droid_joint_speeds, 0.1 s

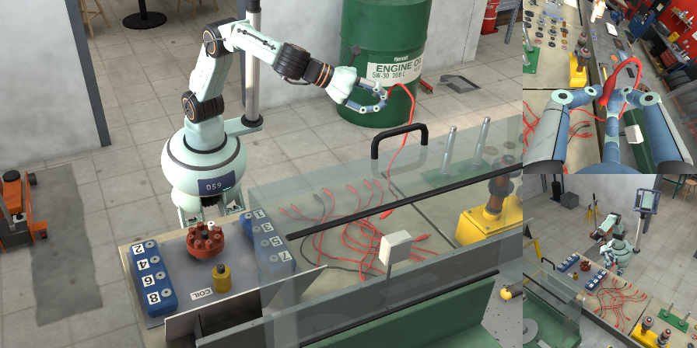R joints -11 19 60 56 56 21, 622 296 597, 43 80 -41, 88 -47 1, 8, tips 0 -19 145, 8 5 142, -3 7 145. Torso joints 282. Base. Camera 1617 -423 1280, -74 29 -60, 38 92 -3

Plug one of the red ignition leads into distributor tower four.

[0.07, 0.08, -0.18, 0.22, 0.15, -0.11, 0.90, 0.000, 0.000, 0.000, 0.000, 0.000, 0.000, 0.000, 0.000, 0.000, 0.000, 0.000, 0.000, 0.00]
